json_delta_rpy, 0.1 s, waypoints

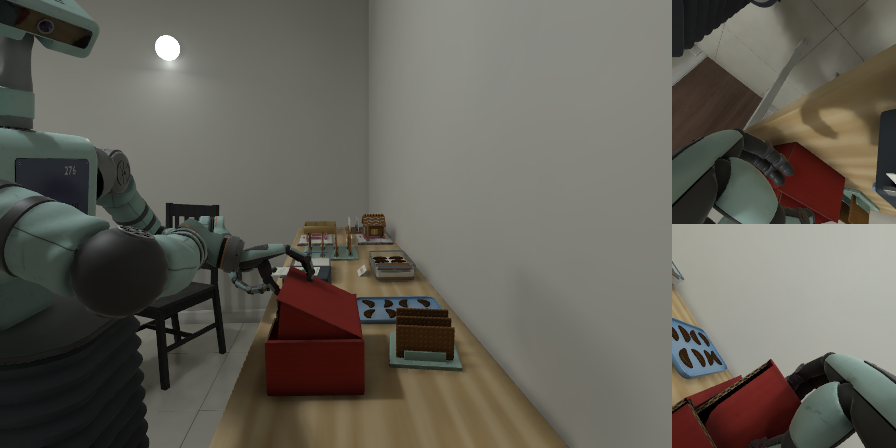R 507 27 123, 61 -1 -79, 78 20 60, 43, tips 14 9 105, 18 66 105, 3 63 105. L 430 179 92, 97 -22 -11, 24 76 60, 34, tips 13 -16 105, 18 -62 105, 4 -63 105. Base. Camera 567 -705 347, 2 99 -15, 100 -2 -1

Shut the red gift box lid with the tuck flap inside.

{"right": {"position": {"x": 0.4, "y": 0.5, "z": -4.2}, "rotation": {"roll": -0.1, "pitch": -1.1, "yaw": 0.0}, "grip": 0.35, "thumb": {"thumb_x": 0.0, "thumb_y": 4.0, "thumb_z": 0.0}, "index": {"index_x": 0.0, "index_y": -2.0, "index_z": 0.0}, "middle": {"middle_x": 0.1, "middle_y": -1.5, "middle_z": -0.2}}, "left": {"position": {"x": -2.3, "y": 14.4, "z": -3.1}, "rotation": {"roll": 4.2, "pitch": -1.3, "yaw": -1.5}, "grip": 0.43, "thumb": {"thumb_x": -0.1, "thumb_y": 0.4, "thumb_z": 0.1}, "index": {"index_x": -0.4, "index_y": -0.4, "index_z": -0.4}, "middle": {"middle_x": 0.1, "middle_y": -0.6, "middle_z": 0.1}}, "base": {"forward": 0.2, "left": 0.0, "turn_left": 0.0}}
